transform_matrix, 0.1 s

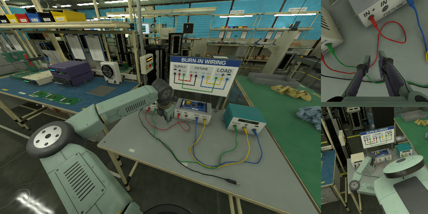R 717 41 87, 31 -11 -94, -62 -77 -11, 22. Base. Camera 243 13 519, 80 12 -58, 15 -99 0
matrix: 0.720 -0.622 0.309 0.717 -0.622 -0.775 -0.109 0.041 0.307 -0.114 -0.945 0.087; gripper: 0.022
base: 0.000 0.000 0.000

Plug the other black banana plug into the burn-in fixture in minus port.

matrix: 0.607 -0.748 0.269 0.680 -0.734 -0.657 -0.171 0.003 0.304 -0.094 -0.948 0.088
